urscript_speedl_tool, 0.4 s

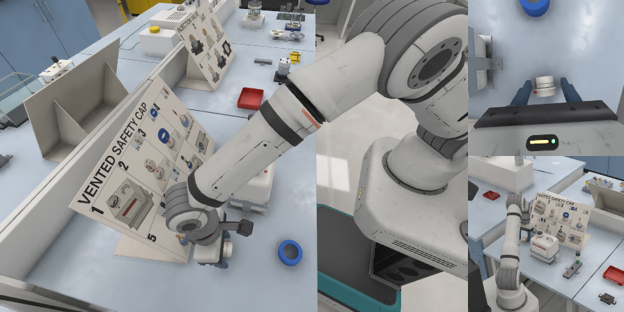R -25 554 175, 25 97 -1, -6 1 -100, 60. Base. Camera 582, 0 76 65, 100 0 0

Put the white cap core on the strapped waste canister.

speedl(in_tool([0.027, -0.004, -0.001, 0.24, -0.87, -0.04]), a=5)
rq_move(115)
set_base([0.000, 0.000, 0.000])
